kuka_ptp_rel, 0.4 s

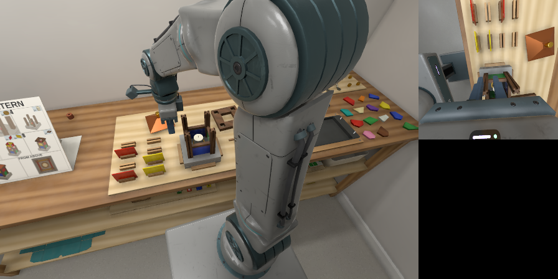R joints -12 6 6 117 2 57 -69, 433 130 221, 0 4 -100, 100 -6 0, 22. Torso joints 527. Camera -4 129 682, 59 -18 -78, -29 -96 0

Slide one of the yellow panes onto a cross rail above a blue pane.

PTP_REL {A1 -8.31, A2 9.90, A3 -0.18, A4 -2.61, A5 0.02, A6 -8.46, A7 7.54}
